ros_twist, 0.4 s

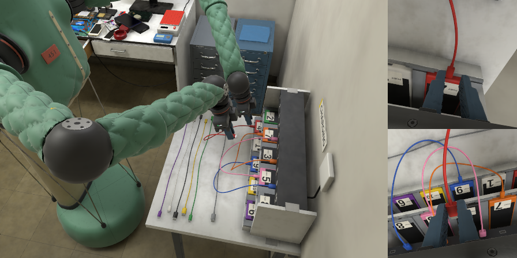R 783 -69 236, 31 1 -95, -3 100 0, 15. L 839 156 79, 31 1 -95, -3 100 0, 21. Base. Camera 842 -772 1080, -17 63 -76, 97 23 -3

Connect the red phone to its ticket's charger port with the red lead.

right_twist: {linear: {x: 0.124, y: 0.146, z: 0.006}, angular: {x: 0.00, y: 0.00, z: 0.00}}
right_gripper: {position: 0.000}
left_twist: {linear: {x: -0.124, y: 0.079, z: 0.139}, angular: {x: 0.01, y: 0.01, z: 0.15}}
left_gripper: {position: 0.021}
cmd_vel: {linear: {x: 0.000, y: 0.000}, angular: {z: -0.003}}
